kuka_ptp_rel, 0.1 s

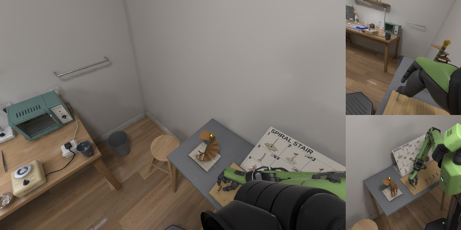R joints -62 67 101 16 66, 201 -352 121, -2 36 -93, 97 23 7, 5, tips 15 33 125, 15 61 125, 6 43 74, -10 40 66. Torso joints 883. Base. Head -29 46. Camera 121 -39 840, 61 -33 -72, -48 -88 0

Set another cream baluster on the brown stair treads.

GRIP(5.4)
SET_torso({t1 -10.1})
